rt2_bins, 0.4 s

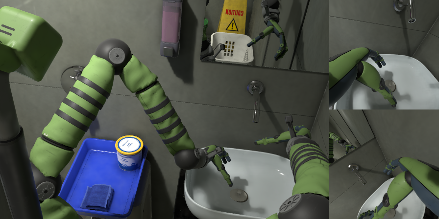R 727 -17 1118, 12 78 -61, 98 -17 -3, 118, tips 15 -28 141, 23 110 144, 6 110 144. L 666 91 912, 51 -40 -76, -62 -78 0, 98, tips 15 16 144, 23 -98 144, 7 -97 144. Camera -119 -510 1877, 50 63 -59, 80 -60 4

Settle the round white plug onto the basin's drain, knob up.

0 128 128 128 128 128 128 0 128 128 128 128 128 128 128 128 128 120 130 139 128 128 128 39 128 129 127 128 128 128 128 128 128
